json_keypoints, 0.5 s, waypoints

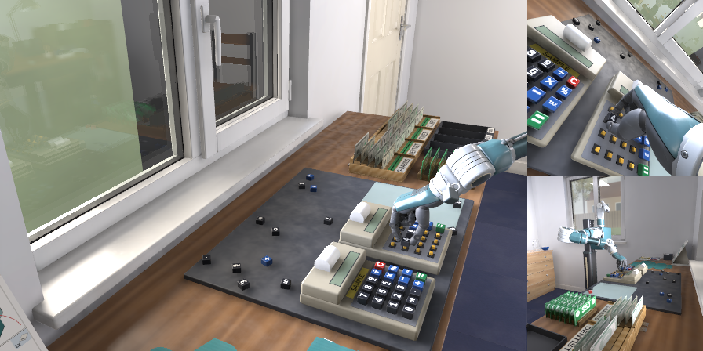R 381 -286 824, 0 0 -100, 100 -1 0, 5, tips 15 33 124, 15 63 125, 7 44 63, -10 42 56, -22 42 51. Base. Camera 224 684 1413, 43 -80 -42, -88 -47 -1
{"arm": {"points": [381.0, -285.9, 944.4, 367.9, -286.2, 824.4, 393.4, -286.5, 824.4], "thumb": [15.3, 33.2, 124.3], "index": [15.2, 63.0, 125.0], "middle": [6.6, 44.4, 62.7], "ring": [-9.9, 42.2, 56.3], "little": [-22.0, 41.7, 51.3]}, "base": [0.0, 0.0, 0.000]}

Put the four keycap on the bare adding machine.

{"arm": {"points": [381.1, -285.8, 938.4, 370.7, -286.3, 818.4, 390.7, -286.4, 818.4], "thumb": [15.9, 47.2, 120.1], "index": [17.0, 49.7, 120.9], "middle": [6.6, 44.5, 62.8], "ring": [-10.0, 41.7, 56.6], "little": [-21.5, 41.3, 52.1]}, "base": [-0.1, -0.7, 0.000]}
